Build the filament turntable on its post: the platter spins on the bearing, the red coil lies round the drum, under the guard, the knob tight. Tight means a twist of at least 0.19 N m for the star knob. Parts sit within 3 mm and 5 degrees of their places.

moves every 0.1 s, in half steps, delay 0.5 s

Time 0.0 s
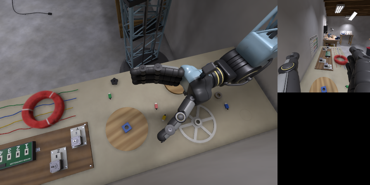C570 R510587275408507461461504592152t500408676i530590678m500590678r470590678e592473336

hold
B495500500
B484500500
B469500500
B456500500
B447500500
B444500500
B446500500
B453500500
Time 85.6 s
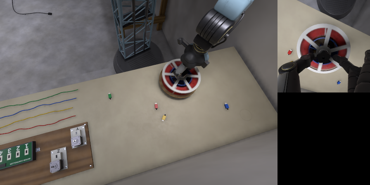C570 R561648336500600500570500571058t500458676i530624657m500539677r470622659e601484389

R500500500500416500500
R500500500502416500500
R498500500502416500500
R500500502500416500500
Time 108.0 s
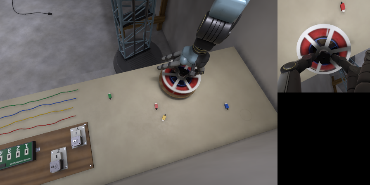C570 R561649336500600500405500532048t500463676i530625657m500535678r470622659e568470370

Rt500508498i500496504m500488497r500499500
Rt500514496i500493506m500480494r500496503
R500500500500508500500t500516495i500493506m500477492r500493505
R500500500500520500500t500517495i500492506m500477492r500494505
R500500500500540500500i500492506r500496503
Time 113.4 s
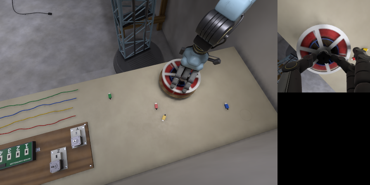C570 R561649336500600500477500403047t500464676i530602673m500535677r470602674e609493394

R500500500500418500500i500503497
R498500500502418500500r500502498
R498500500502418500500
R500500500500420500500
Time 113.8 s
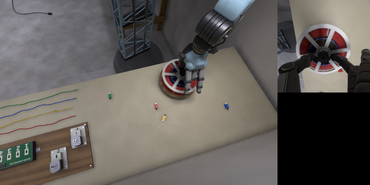C570 R561649336500600500538500408058t500458676i530621661m500539678r470617663e607490393

R500500500500420500500
R500498500500418500500
R500498500500418500500
R500500500500420500500
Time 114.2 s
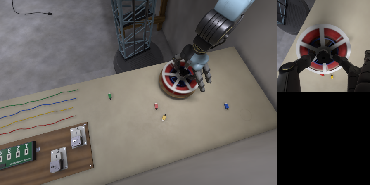C570 R561649336500600500585501448058t500458676i530624657m500539678r470624658e604488391

R498500500500420502500
R500500500500418500500
R500500500500418500500e477480486
R498500500500418500500
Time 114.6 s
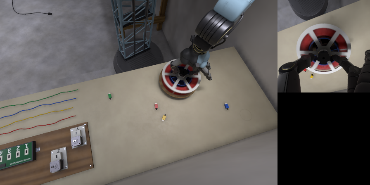C570 R561649336500600500600500508058t500458676i530624657m500539678r470624657e601485389

R500500500502418500500
R500500500500416500500
R500500500500416500500
R500498500500416500500
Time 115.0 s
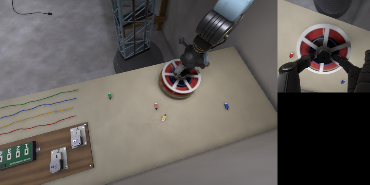C570 R561649336500600500577500564058t500458676i530624657m500539678r470624657e598482386

R500500500500414500500
R500500500500412500500e464482480
R498498500500412502500
R498498500502410502500e459482477
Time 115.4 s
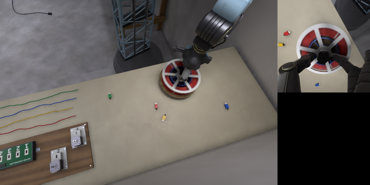C570 R561649336500600500523500597058t500458676i530624657m500539678r470624657e592479383

R500500502502408500500
R500500498500404498500
R498500500500412500500
R500500500500450500500
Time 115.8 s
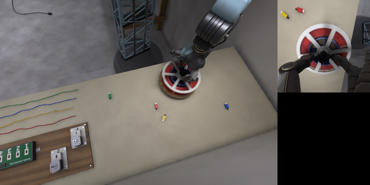C570 R561649336500600500458500591058t500458676i530624657m500539678r470624657e585475379

hold
hold
hold
hold
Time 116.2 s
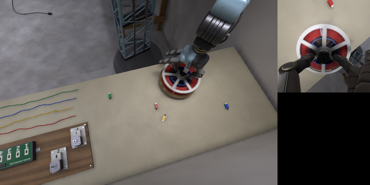C570 R561649336500600500409500541058t500458676i530624657m500539678r470624657e574471374

Rm500499500
Rt500504500m500495500
Rt500505500
Rm500495500
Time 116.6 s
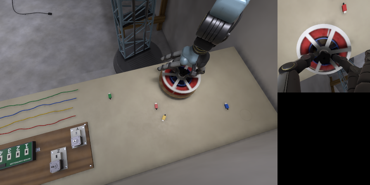C570 R561649336500600500404500529058t500458676i530624657m500539678r470624657e573471373

Rt500505500m500495500
Rt500505500m500495500
Rt500505500m500495500
Rt500505500m500495500
Rt500505500m500499500
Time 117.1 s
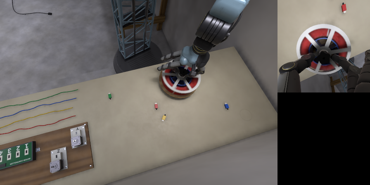C570 R561649336500600500404500529051t500461676i530624657m500536678r470624657e573471373

Rt500505500
Rt500505499i500499501m500490497r500499501
Rt500512496i500494505m500476492r500494505
Rt500520493i500493506m500465486r500493506
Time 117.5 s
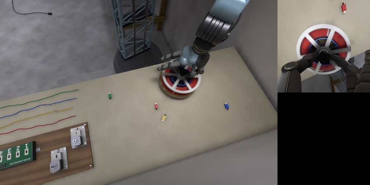C570 R561649336500600500404500529042t500466676i530624657m500531678r470624657e573471373

R500500502500510500500t500521492i500492506m500466486r500492506
R500500502500524500500t500522492i500492506m500465486r500492506
R500500500500544500500i500492506m500466486r500492506
R500500500500566500500i500492505r500492505
R500500500500582500500i500492505r500492505
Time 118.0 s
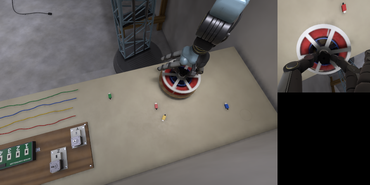C570 R561649336500600500404500529037t500469676i530622660m500529678r470622659e573471373

R500500500500590500500i500492505r500492505
R500500500500590500500i500492505r500492505
R500500500498588500500i500492505r500492505
R502498500498588500500i500492504r500492504
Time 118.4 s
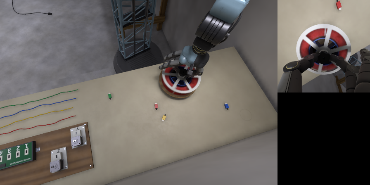C570 R561649336500600500415500552036t500470675i530612667m500528678r470612666e578473375

R502498500500586500500
R500498500500584500500
R502498500498584500500i500497501r500497501
R502498500498584500500
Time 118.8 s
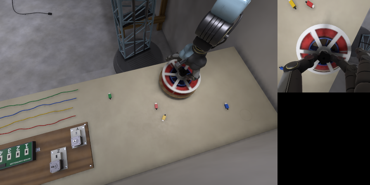C570 R561649336500600500466499594036t500470675i530603673m500529678r470603672e588477380

R502498500500584500500
R502498500500584500500
R502498500498582500500
R502498500498582500500e526520519
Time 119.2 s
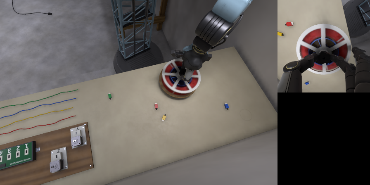C570 R561649336500600501530500595036t500470675i530596676m500528678r470596675e595481384

R502498500500582500500
R502498500500580500500
R502498498498580500500
R502498498498580500500
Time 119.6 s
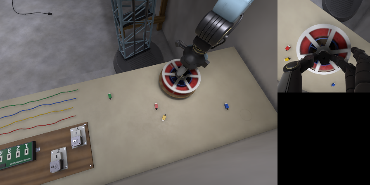C570 R561650336500600501581500558036t500470675i530594676m500528678r470594676e600484387

R502498498500580500500
R500498498500580500500
R500498500500580500500
R500498500500580500500
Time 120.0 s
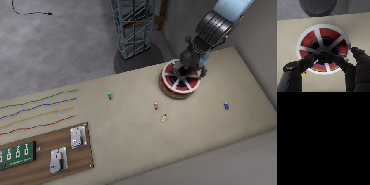C570 R561650336500600500600500500036t500469675i530594676m500528678r470594676e604488390

R500498498500580500500
R500498500500570500500
R500498500498556500500
R500498500500532500500
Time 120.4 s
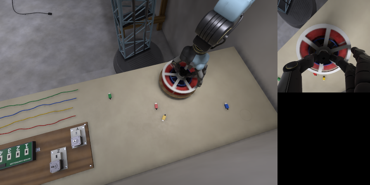C570 R561650336500600500582500443036t500469675i530594676m500528678r470594676e606490392

R500498500500512500500
Re505506503
hold
hold
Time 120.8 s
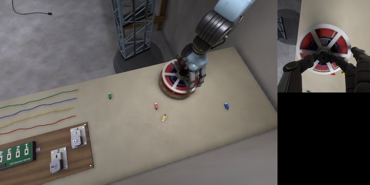C570 R561650336500600500540500408036t500469675i530594676m500528678r470594676e607491393

hold
hold
R500498500500514500500
R500498500500528500500
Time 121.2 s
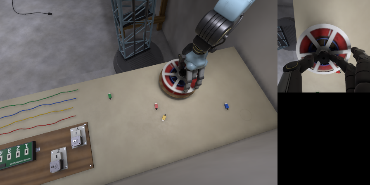C570 R561650336500600500531500405036t500469675i530594676m500528678r470594676e608492393

R500498500500534500500
R500498500500534500500
R500498500500534500500
R502498500500532500500
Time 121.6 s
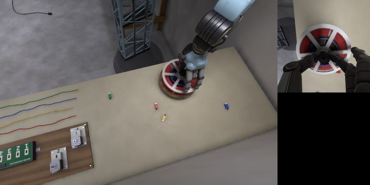C570 R561650336500600500531500405036t500469675i530594676m500528678r470594676e608492393

R498498498500522502500
hold
hold
R494498501500502500500t500517495m500475491
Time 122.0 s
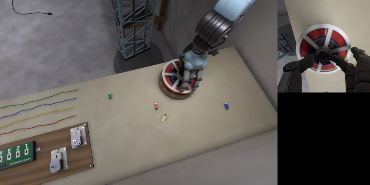C570 R561650336500600500508500400036t500469675i530594676m500528678r470594676e608492394

Rt500506499m500491498
Rt500499500m500500501
Rm500501500
Rt500499499
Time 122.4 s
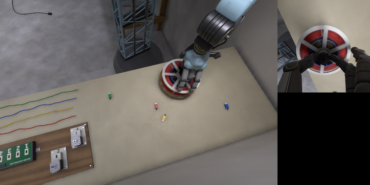C570 R562650336500600500497500400035t500469675i530594676m500528678r470594676e609492394

R494498501m500500499
R496486501t500498500m500502499
R498468500t500493500i500510495m500507499r500510495
R500448500t500488500i500519489m500511499r500517491
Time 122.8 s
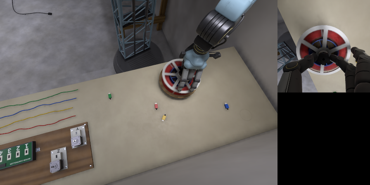C570 R562649336500600500497500400039t500468676i530594676m500530679r470594676e609492394

R500432500t500487500i500520489m500512500r500517491
R500420500t500487500i500519487m500511500r500516490
R500416500t500488501i500512491m500511501r500514489
R500420502t500488500i500509493m500511500r500511491
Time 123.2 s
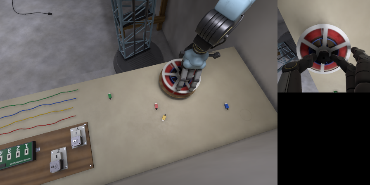C570 R561647336500600500496500400042t500466675i530594676m500531678r470595676e608490395

R500430502t500488500i500506495m500512500r500508494
R500448500t500488500m500512500
R500466500t500487500m500512500
R500482498t500487500i500503497m500512500
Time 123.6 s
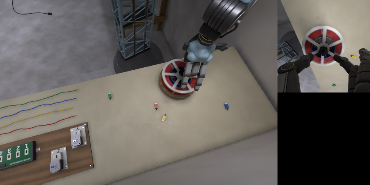C570 R561632336500600500496500400068t500453675i530617663m500544678r470614665e607477402

Rt500487500m500512500
Rt500487500m500512500
R500502500t500489500m500512500
Rt500489500m500511500
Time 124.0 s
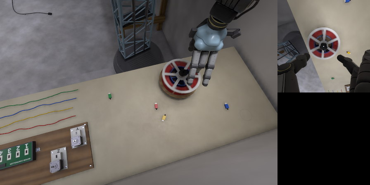C570 R561618336500600500496500400096t500440676i530622659m500558678r470624657e606469407

Rt500487500m500511500
Rt500486500m500511500
Rt500490500m500509500
Rm500505500
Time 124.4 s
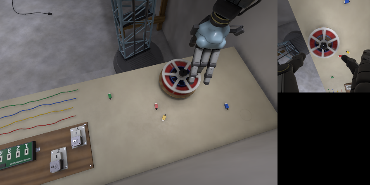C570 R561617336500600500496500400124t500425676i530623659m500573678r470624657e606469408

hold
hold
hold
hold
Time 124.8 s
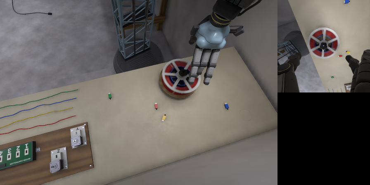C570 R561617336500600500496500400152t500410676i530623659m500588678r470624657e606469407

hold
hold
hold
hold
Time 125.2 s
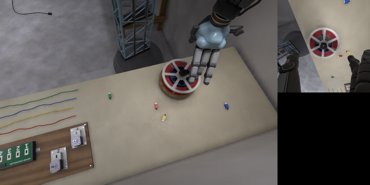C570 R561617336500600500496500400152t500407676i530623659m500591678r470624657e606469407

hold
hold
hold
hold
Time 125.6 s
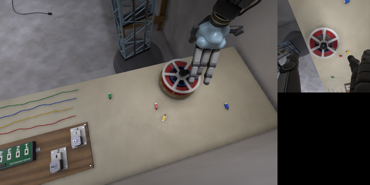C570 R561617336500600500496500400152t500407676i530623659m500591678r470624657e606469407

hold
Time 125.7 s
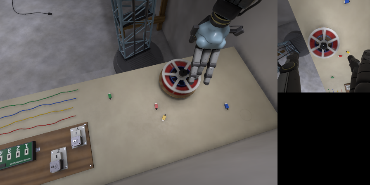C570 R561617336500600500496500400152t500407676i530623659m500591678r470624657e606469407

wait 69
Ri500502498
hold
hold
hold
hold
hold
hold
hold
hold
hold
hold
hold
hold
hold
hold
hold
hold
hold
hold
hold
hold
hold
hold
hold
hold
hold
hold
hold
hold
hold
hold
hold
hold
hold
hold
hold
hold
hold
hold
hold
hold
hold
hold
hold
hold
hold
hold
hold
hold
hold
hold
hold
hold
hold
hold
hold
hold
hold
hold
hold
hold
hold
hold
hold
hold
hold
hold
hold
done
